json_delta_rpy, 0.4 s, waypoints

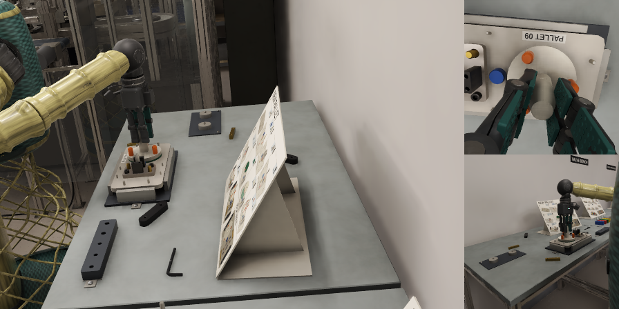R 412 -531 113, 0 0 -100, 56 83 0, 23. Base. Camera 149 -1936 672, 32 85 -42, 92 -39 -8

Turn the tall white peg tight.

{"arm": {"position": {"x": 0.4, "y": 0.1, "z": 0.2}, "rotation": {"roll": 0.6, "pitch": -0.1, "yaw": -48.4}, "grip": 0.00}}
